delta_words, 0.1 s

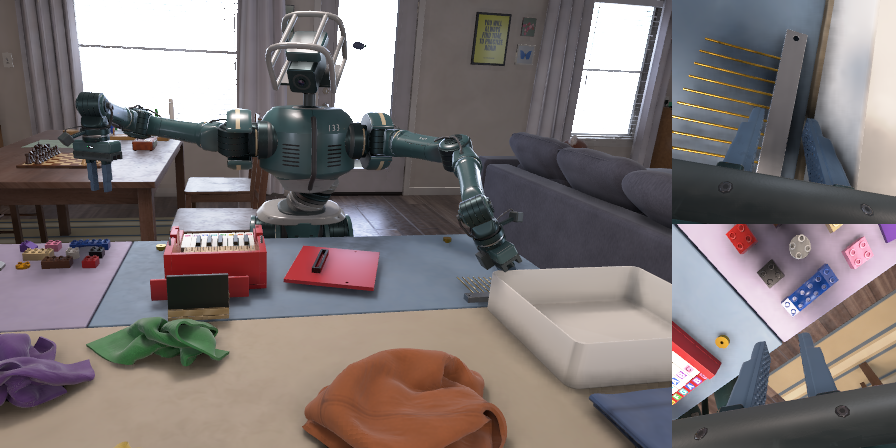R -599 331 1302, 1 100 0, -97 1 25, 28. L 434 467 1089, 55 83 7, 19 -5 -98, 37. Base. Camera 507, 1 30 95, 100 -4 0

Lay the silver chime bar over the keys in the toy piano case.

R right 2 near 3 tipaway 0 L right 4 down 27 away 8 tipaway 5 tipright 3 open 1 B500500500
